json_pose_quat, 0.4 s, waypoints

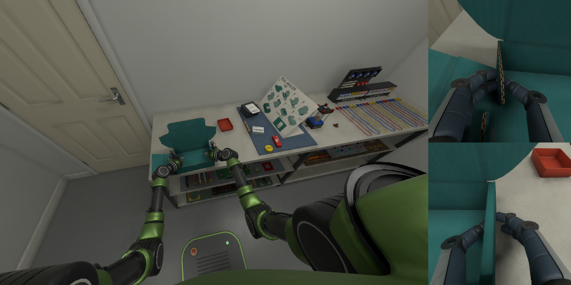R 671 -118 29, 77 1 -63, 10 -99 10, 10, tips 0 -23 145, 12 0 146, -12 9 144. L 662 126 27, 80 5 -59, 6 -100 -1, 0, tips 0 7 144, 12 -10 145, -12 -9 146. Base. Head -12 52. Camera 101 -18 844, 60 -13 -79, -21 -98 0
{"right": {"position": [0.671, -0.118, 0.029], "rotation": [0.025, 0.901, 0.068, 0.428], "gripper": 0.010, "thumb": [0.000, -0.023, 0.145], "index": [0.012, 0.000, 0.146], "middle": [-0.012, 0.009, 0.144]}, "left": {"position": [0.662, 0.126, 0.027], "rotation": [0.015, -0.893, -0.024, -0.450], "gripper": 0.000, "thumb": [0.000, 0.007, 0.144], "index": [0.012, -0.010, 0.145], "middle": [-0.012, -0.009, 0.146]}, "base": [0.000, 0.000, 0.000], "head": [-0.208, 0.906]}

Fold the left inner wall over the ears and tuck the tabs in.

{"right": {"position": [0.673, -0.115, 0.019], "rotation": [0.042, 0.895, 0.060, 0.439], "gripper": 0.000, "thumb": [0.000, -0.015, 0.142], "index": [0.012, -0.008, 0.142]}, "left": {"position": [0.653, 0.126, 0.035], "rotation": [0.008, -0.891, -0.019, -0.453], "gripper": 0.016, "thumb": [0.000, 0.017, 0.144], "index": [0.012, -0.020, 0.146], "middle": [-0.012, -0.019, 0.146]}, "head": [-0.206, 0.907]}
